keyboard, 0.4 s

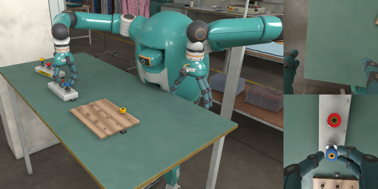R -343 453 1066, 0 100 0, 68 0 73, 26, tips 0 -22 145, 12 21 147, -12 21 147. L 182 392 801, 0 100 0, -74 0 67, 126, tips 0 75 145, 12 -74 147, -12 -74 147. Camera 531, 1 43 90, 100 -2 0

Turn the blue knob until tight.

R> d1 q34 x7 thumb 0 4 0 index 0 -5 0 middle 0 -6 0
